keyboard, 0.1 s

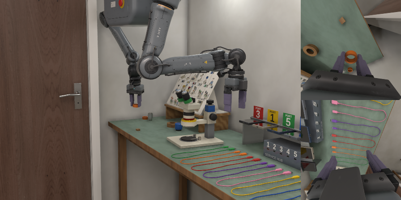R 351 280 1541, 0 100 0, -71 0 -70, 94. L -88 387 2234, 2 98 18, -92 -5 38, 36. Base. Camera 528, 0 16 99, 100 0 0

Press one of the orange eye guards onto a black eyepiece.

L> d11 r10 s19 e3 x10
